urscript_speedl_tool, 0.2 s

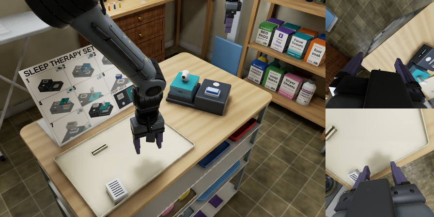R -40 644 562, 0 100 0, 94 0 34, 62. L 325 516 1234, 0 100 0, -15 0 -99, 94. Base. Camera 742, 1 65 76, 100 -1 0

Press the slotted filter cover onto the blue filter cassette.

speedl(in_tool([-0.122, -0.205, 0.022, 0.01, 0.00, -0.44]), a=5) # right
rq_move(87) # right
speedl(in_tool([0.000, 0.000, 0.000, 0.00, 0.00, 0.00]), a=5) # left
rq_move(0) # left
set_base([0.000, 0.000, 0.00])
